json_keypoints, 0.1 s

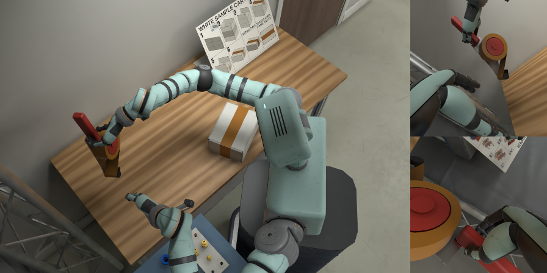R 667 1 431, 91 -7 -41, 4 100 -9, 16, tips 12 23 105, 16 53 105, 3 52 105. L 478 175 352, 31 -15 -94, -85 39 -35, 78, tips 13 6 105, 18 -84 106, 3 -85 106. Base. Camera 196 500 1419, 11 -48 -87, -99 -16 -4
{"right": {"points": [558.1, 9.3, 479.8, 666.6, -17.2, 432.2, 667.9, 18.9, 428.9], "thumb": [12.3, 23.5, 104.6], "index": [16.1, 52.8, 105.0], "middle": [3.4, 52.0, 104.7]}, "left": {"points": [440.7, 193.2, 464.3, 436.5, 193.9, 334.8, 520.0, 155.7, 368.9], "thumb": [12.9, 6.1, 104.6], "index": [18.1, -84.2, 105.9], "middle": [3.3, -84.7, 105.5]}, "base": [0.0, 0.0, 0.000]}

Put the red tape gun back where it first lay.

{"right": {"points": [554.9, -0.4, 474.4, 664.0, -18.0, 426.6, 664.5, 3.0, 424.6], "thumb": [13.5, 50.4, 94.4], "index": [16.5, 32.7, 96.6], "middle": [3.6, 45.6, 102.1]}, "left": {"points": [439.1, 193.1, 465.0, 435.4, 193.8, 335.5, 518.5, 155.8, 369.7], "thumb": [12.8, 6.0, 104.0], "index": [17.7, -83.4, 106.2], "middle": [3.3, -84.1, 105.4]}, "base": [0.1, -0.1, 0.000]}
